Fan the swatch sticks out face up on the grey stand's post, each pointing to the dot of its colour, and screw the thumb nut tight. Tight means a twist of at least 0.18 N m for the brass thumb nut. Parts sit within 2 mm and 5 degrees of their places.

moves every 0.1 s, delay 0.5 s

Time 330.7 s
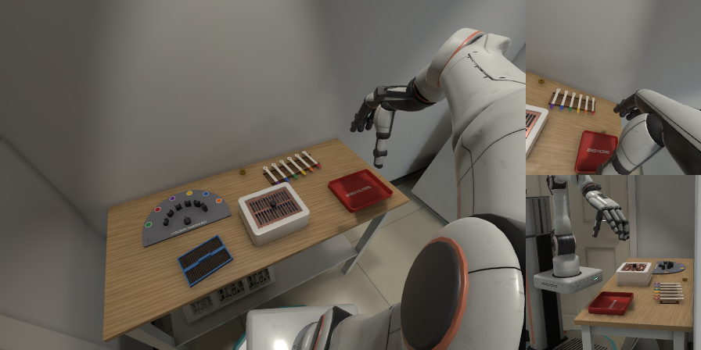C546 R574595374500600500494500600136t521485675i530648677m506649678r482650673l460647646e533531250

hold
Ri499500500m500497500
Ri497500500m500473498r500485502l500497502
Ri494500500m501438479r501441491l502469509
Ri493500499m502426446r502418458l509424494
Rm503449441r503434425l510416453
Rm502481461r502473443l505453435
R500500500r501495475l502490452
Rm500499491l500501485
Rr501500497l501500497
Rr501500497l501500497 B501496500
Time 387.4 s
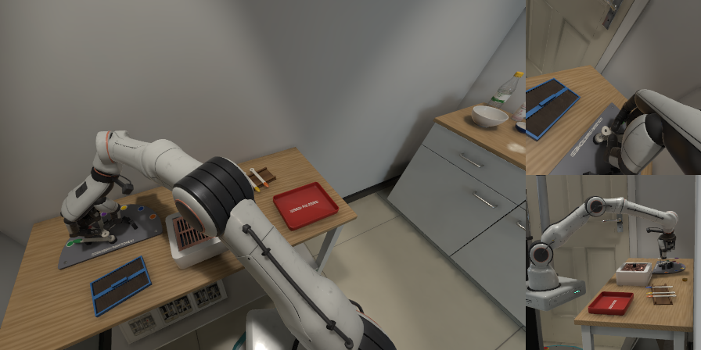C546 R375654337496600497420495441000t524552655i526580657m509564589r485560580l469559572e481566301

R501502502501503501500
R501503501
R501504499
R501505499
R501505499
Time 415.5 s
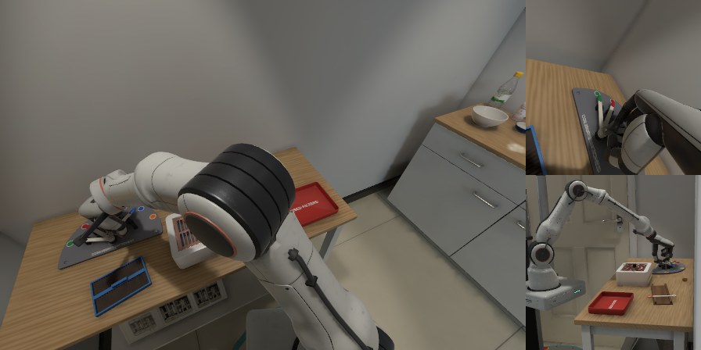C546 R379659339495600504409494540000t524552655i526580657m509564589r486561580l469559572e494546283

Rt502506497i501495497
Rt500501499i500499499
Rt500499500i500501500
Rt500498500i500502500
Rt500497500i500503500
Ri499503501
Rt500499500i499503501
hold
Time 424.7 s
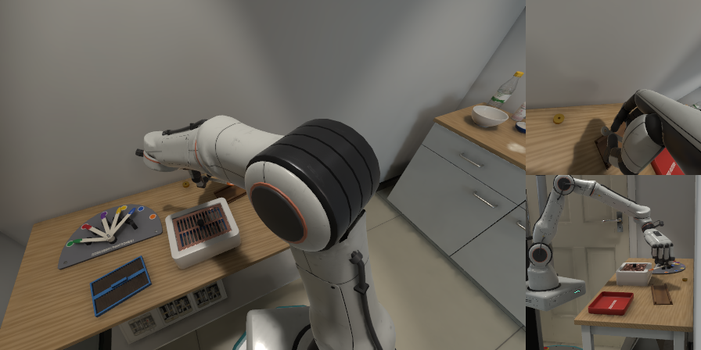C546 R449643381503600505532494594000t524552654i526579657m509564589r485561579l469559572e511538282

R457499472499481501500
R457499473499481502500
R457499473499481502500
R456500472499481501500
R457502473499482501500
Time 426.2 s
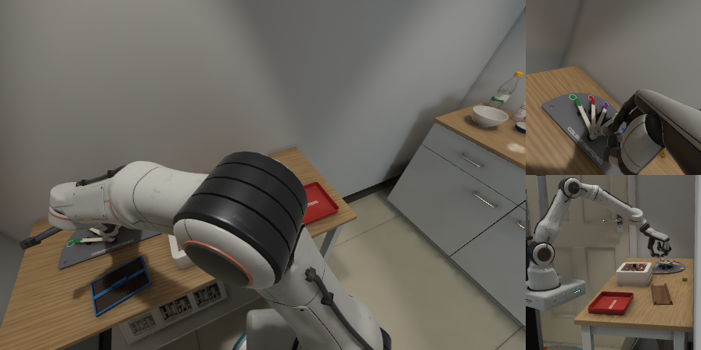C546 R383651337498600505439495579000t524552654i526579657m509564589r485561579l469559572e496542275

hold
R501500501
hold
hold
hold
R500499500501499500500
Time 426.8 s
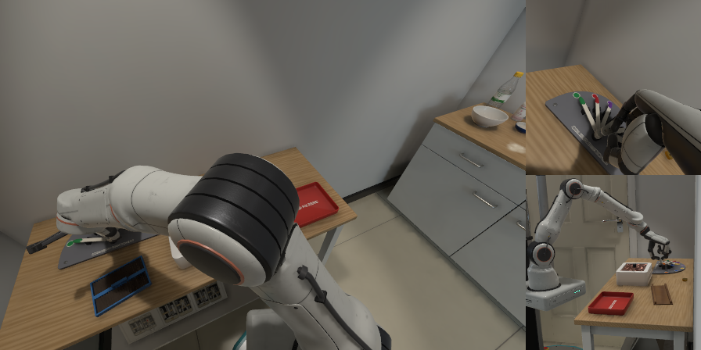C546 R383654337497600504439495579000t524552654i526579657m509564589r485561579l469559572e494544276

R499500501501497499500
R498500500501496498500
R498500500502496498500
R498501500
R500503500
R501504500
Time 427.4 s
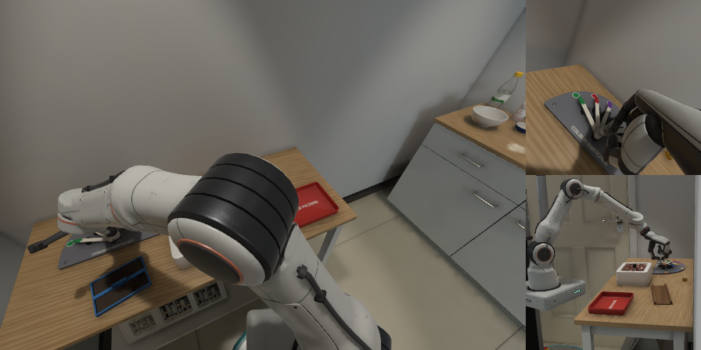C546 R383655338497600505438494579000t524552654i526579657m509564589r485561579l469559572e494544276

R501504500
R501504500
R501504500
R501503500
R501502499
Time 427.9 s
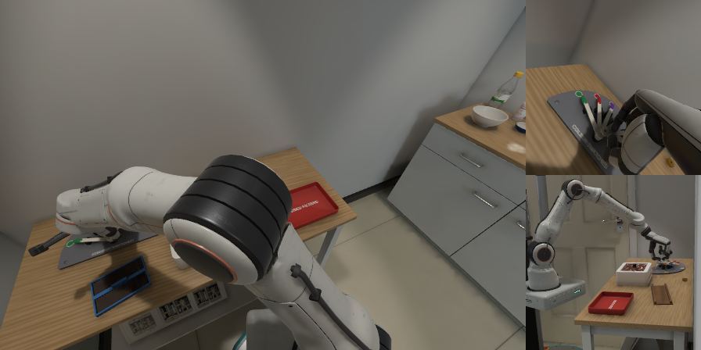C546 R381656338499600506434495575000t524552654i526579657m509564589r485561579l469559572e493545277

hold
R502502500
hold
R501503499
R500503499
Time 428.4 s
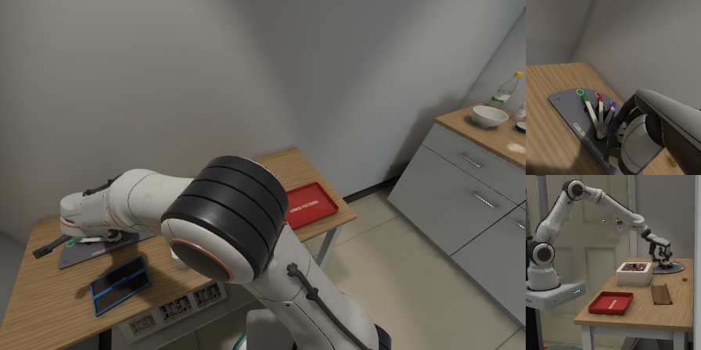C546 R381658338499600506434494575000t524552654i526579657m509564589r485561579l469559572e492545277

hold
R501501500
R501500500
hold
hold
Rt503509496i501493497
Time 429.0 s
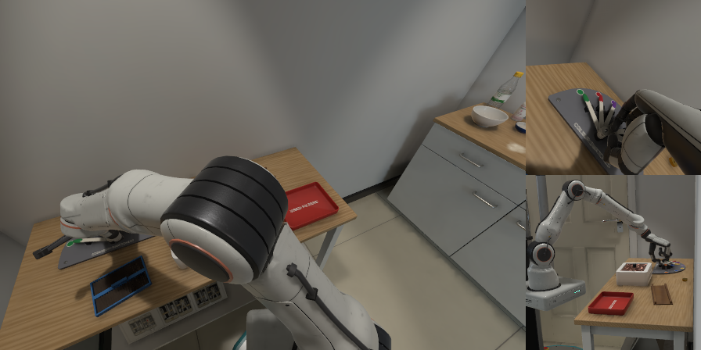C546 R381659338499600506434494575000t524552654i526579656m509564589r485561579l469559572e492546277

hold
hold
hold
R501499500
R502498500500501500500
R502498499500503500500
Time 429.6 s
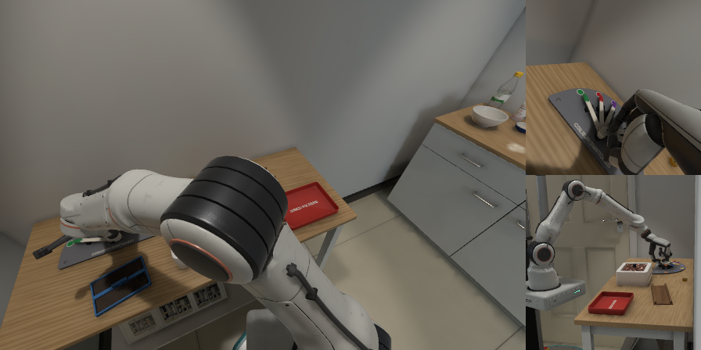C546 R381659338499600506434494575000t524552654i526578656m509564589r485561579l469559572e492546277

R502498499499505501500
R502498499499506501500
R502499499500505500500
R501501500
R501503500
R502502499
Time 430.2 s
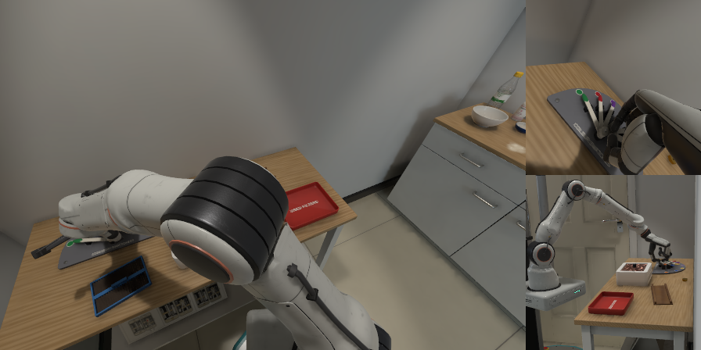C546 R382658338499600506437495577000t524552655i526578656m509564589r485561579l469559572e492545277

R502502499
R502503500
hold
R501503499
hold
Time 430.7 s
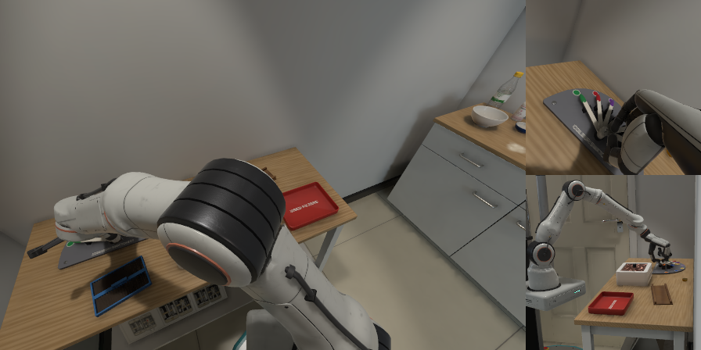C546 R382659338499600506441495581000t525552655i526578656m509564589r485561579l469559572e491546277

hold
R501503500
hold
hold
R501499500
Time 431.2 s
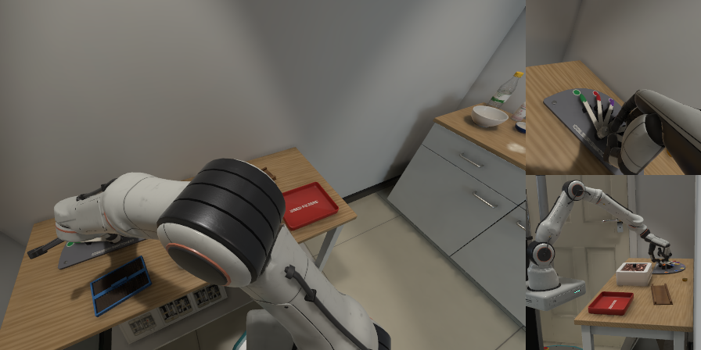C546 R382659338499600506441495581000t525552654i526578656m509564589r485561579l469559572e491546277

hold
Rt503510495i501494497
hold
hold
hold
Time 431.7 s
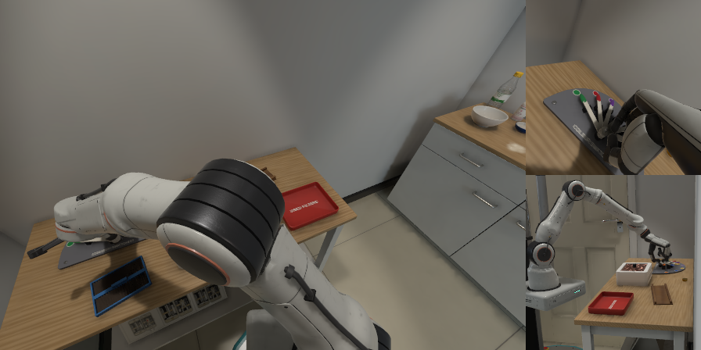C546 R382659338499600506441495581000t525552654i526578656m509564589r485561579l469559572e491546277

hold
R500500501499500501500
R500500501499500502500
R501500500
R502500498
R501500498
R500500499499500500500
R501500501
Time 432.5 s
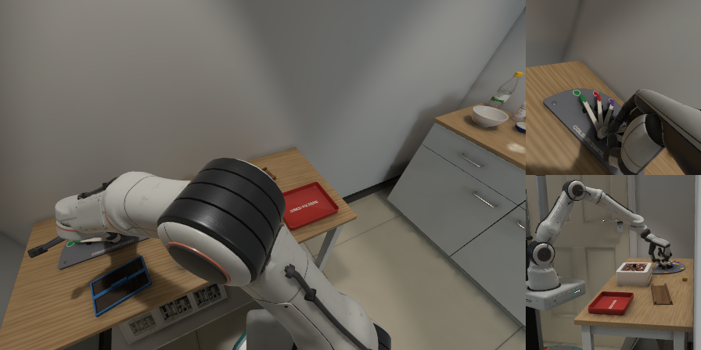C546 R382659338498600505441495581000t525552655i526578656m509564589r485561579l469559572e491546277

R503500502
R502500501
R501500500
hold
R501501500
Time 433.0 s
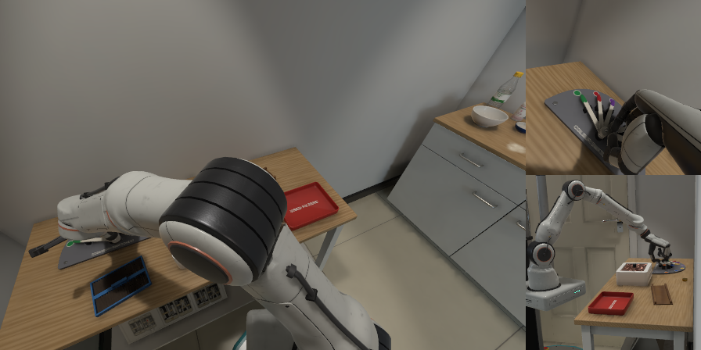C546 R382659338497600504441495580000t525553654i526579656m509564589r485561579l469559572e492545277

hold
hold
R501499500
hold
hold
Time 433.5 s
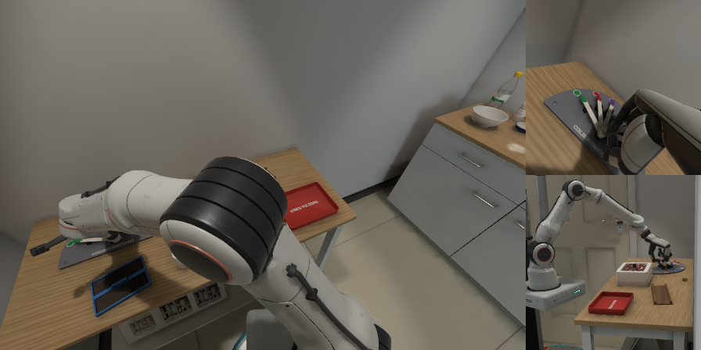C546 R382659338497600504441495580000t525553654i526579656m509564589r485561579l469559572e492545277

hold
Rt502506497i501496498
R501500500t500501500i500499500
Rt500499500i500501500
Rt500498500i500502500
Rt500497500i500503500
Rt500497500i499503500r501500500l499500500
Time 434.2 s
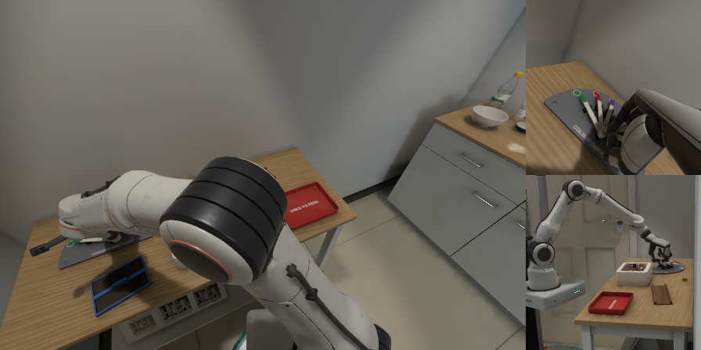C546 R382659338497600504441495580000t525553654i526579656m509564589r485561579l469559572e492545277

Rt500493500i498509500m500499505r501498503l500498503
Rt499488502i497516500m500498510r501498505l500498504
Rt499489500i498515500m500498511r500496507l501497508
Ri499507500m500500508r499498508l501500505
Ri500501500m500500506r499499506l501500503
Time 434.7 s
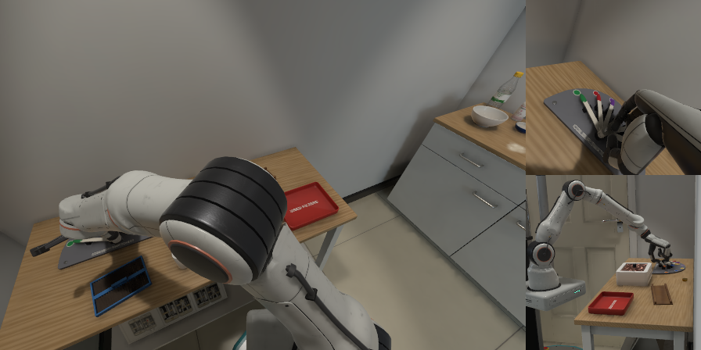C546 R382659338497600504441495581001t525550654i526581656m509564589r485561579l469559572e492546277

Ri500498500r500501505l501500502
Rr500500503l500500502
Rr500500503l500500502
Rl500500502
Rm500500501
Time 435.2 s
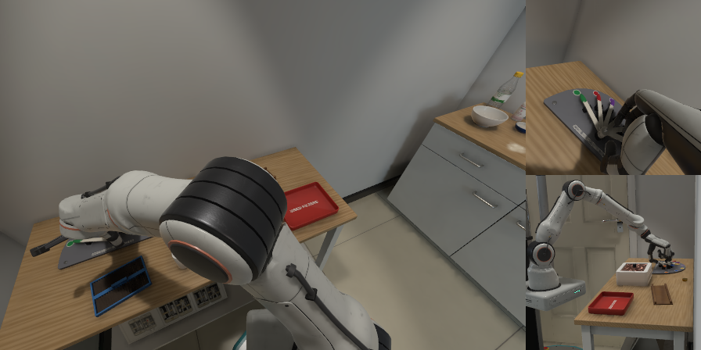C546 R382659338497600504441495581022t524537654i524598656m509562602r486557589l469557580e492546277

R501496499l501499502
R502490500
R505486503500501501500
R512485511500504501500
R518486519500509501500
R523490526499517501500
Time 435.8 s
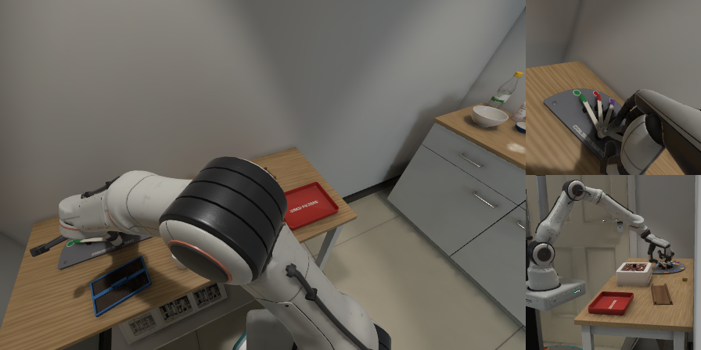C546 R382659338497600504441495581021t524537654i524596656m509562605r486557594l469556583e492546277

R527493530498524502500
R528496533498527503500
R528497533499528503500
R528499533500528502500
R527499534500528502500
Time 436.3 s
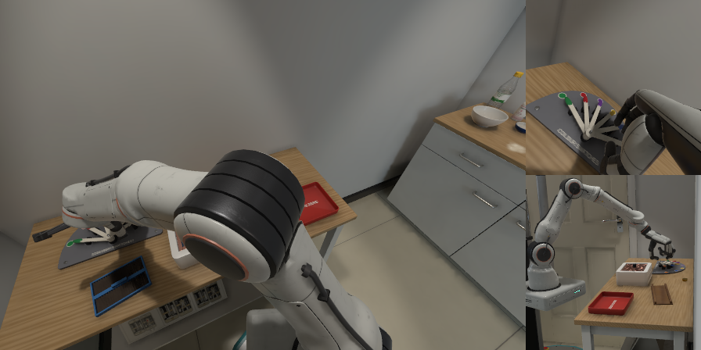C546 R387652344496600504449495586021t524537654i524596656m509562606r486557594l470556584e496543277

R526500535500528503500
R525501535501528503500
R525501537502528502500
R525502537502528502500
R524505537502528502500
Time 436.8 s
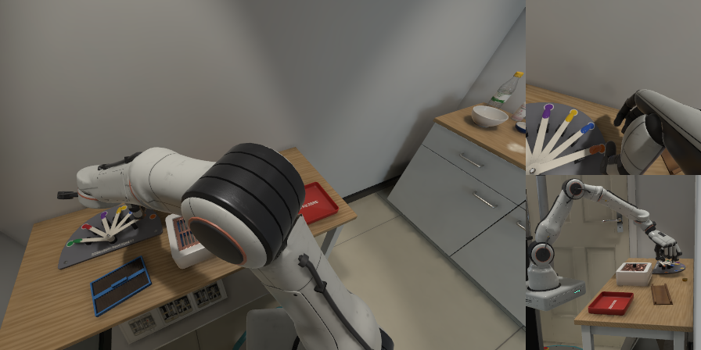C546 R402651362491600504499496600021t524537654i524596656m509562606r486557594l470556584e496544281

R522508535502525502500
R519511531501520501500
R515513523501513500500
R508515513501506500500
R502513504
